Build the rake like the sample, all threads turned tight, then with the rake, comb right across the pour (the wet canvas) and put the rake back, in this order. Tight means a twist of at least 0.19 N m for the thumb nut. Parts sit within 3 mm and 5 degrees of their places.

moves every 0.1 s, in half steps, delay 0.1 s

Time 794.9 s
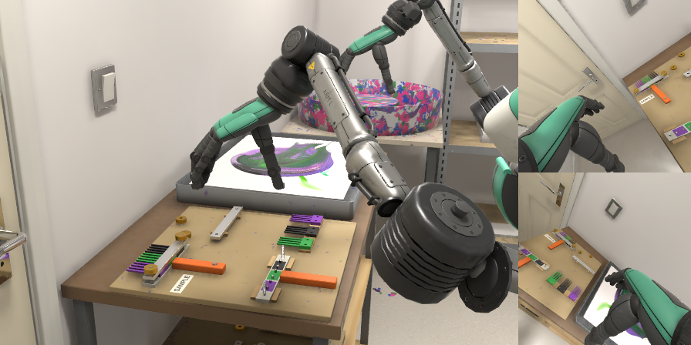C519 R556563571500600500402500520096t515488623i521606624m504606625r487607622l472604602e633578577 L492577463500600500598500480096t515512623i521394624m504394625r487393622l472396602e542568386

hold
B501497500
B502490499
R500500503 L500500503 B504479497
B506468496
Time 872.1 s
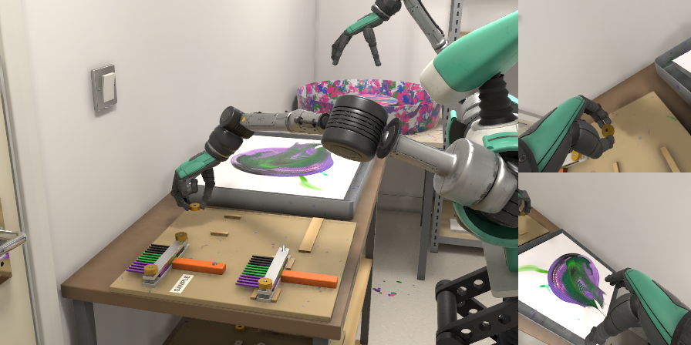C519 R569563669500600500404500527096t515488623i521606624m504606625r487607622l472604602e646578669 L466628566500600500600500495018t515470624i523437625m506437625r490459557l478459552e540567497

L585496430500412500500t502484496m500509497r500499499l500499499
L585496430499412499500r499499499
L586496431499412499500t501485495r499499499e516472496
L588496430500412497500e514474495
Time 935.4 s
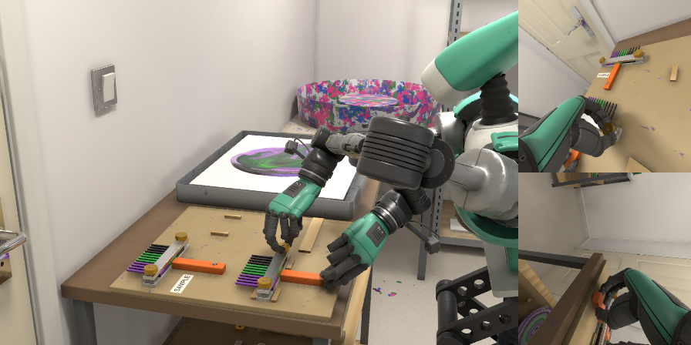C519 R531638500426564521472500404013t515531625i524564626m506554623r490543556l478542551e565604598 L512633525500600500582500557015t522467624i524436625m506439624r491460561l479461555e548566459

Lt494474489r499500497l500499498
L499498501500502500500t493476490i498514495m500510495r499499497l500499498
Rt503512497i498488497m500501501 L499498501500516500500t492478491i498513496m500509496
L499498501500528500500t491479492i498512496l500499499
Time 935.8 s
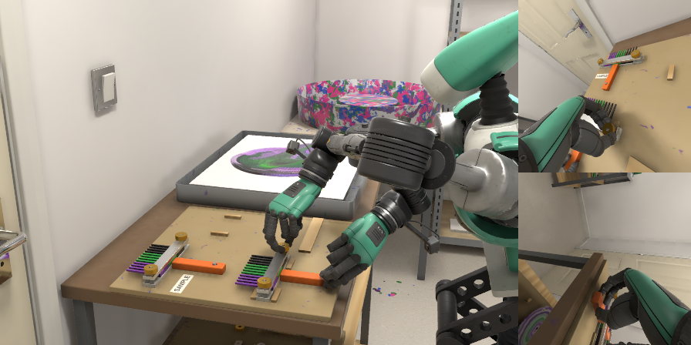C519 R531638501426564521472500404013t515531625i524564626m506554623r490543556l478542551e565604598 L512634525500600500583500555015t521467624i524436625m506439624r490459557l479460552e549566458

Rt503511497 L499498501501522501500t490479492m500508496r500499499
Ri498489496m500501500 Ll500499499
Rt503510497i499490496 L500498503t489480492i499511496m501508497r500499499
Rt503509498i499491497m500501500 Lt488480492r500499499
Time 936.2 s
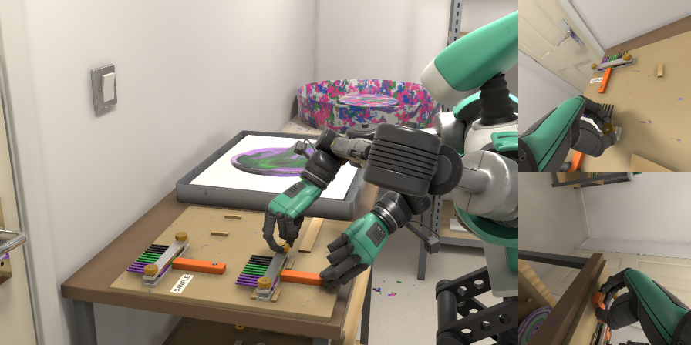C519 R531638501426564521472500404014t515531625i524564626m506555623r490543556l478542551e565604598 L512634525500600500589500545015t521468624i524436625m505439624r490458556l478458551e550567454

Rt503512497i499489497 L500498503500502500500
Rt503517495i498486496m500497499 L500498500499516499500t490479491m500511495
Rt503518494i498485495 L501498499501528499500e518504472
Ri497484495m500496498 L502498496501522499500
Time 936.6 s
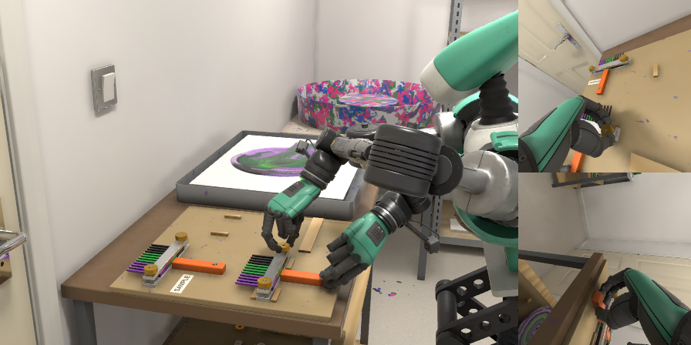C519 R531638501426564521472500404013t515532624i524565626m506554623r490543556l478542551e565604598 L512633526500600500592500539015t518468624i524438624m506437625r490457556l478458551e550567454

Rt503515495i497485495m500499499 L502500496500510500500t491477491i498508498m500513494
Rt503514496i498485496 Lt491476490i498508498m500514494
Rm500501501
Lt496483494i499506498m500511495
Rt503513496 Lt497494498i500502499m501504498
Rt503512496 Lt500501500i500499500m500499500
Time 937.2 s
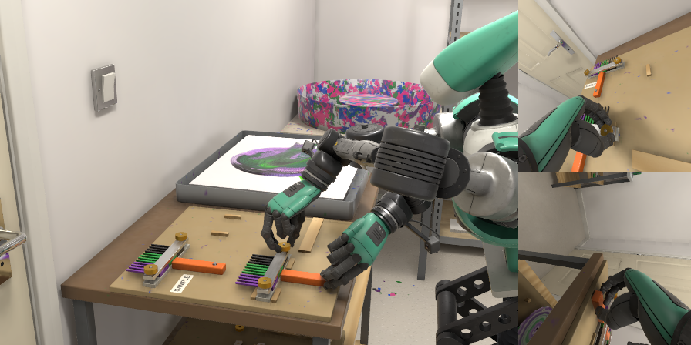C519 R531638501426564521473500404012t515532624i524566627m506553622r490543556l478542551e565604598 L512633526500600500595500532015t518467624i524439624m505437625r490457556l478458551e552568451

Rt503511497i498486496m500501500 Lt499501500i500499500
Rt503511497i498487496 Lt499502500i500498500m500498500
Rt503511497 L501494499t498502500i500498500m500497500
L501488499500492500500t498506500i500494500m500494500r500501501l500501501
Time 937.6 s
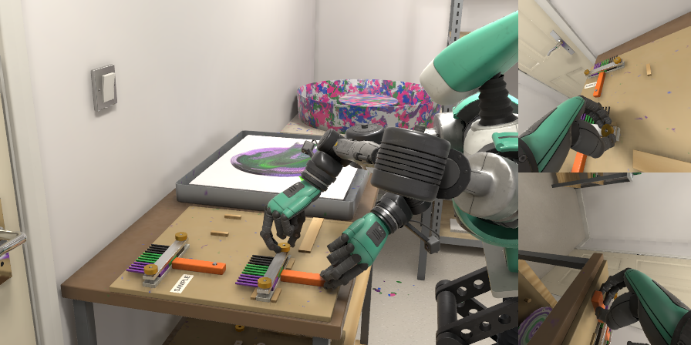C519 R531638500426564521473500404013t515532624i524565627m506554623r490543556l478542551e565604598 L512633526500600500595500532019t519470624i524436625m505435625r490457556l478458551e552568451

Rt503512497i498486496 L500488497500460500500t497507500i499492500m501495500r500503503l501503503
Rt503513496 L499492499500426500500i499495501r500502506l500501504e470476564
Rt503514496 L499496501500408500500t498502500l500501503e464480581
L500498503500410500500r500500503l500500505
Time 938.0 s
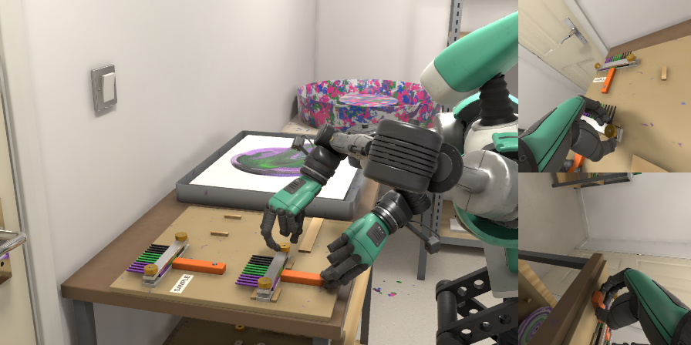C519 R531638500426564521472500404013t515531624i524565626m506554623r490543556l478542551e565604598 L512631525500600501583500556033t516477624i524429625m506429625r490460559l478460553e550565457

L501500501499442499500r500500502
Lr500500502l501500504
Lr500500502
Lr500500502
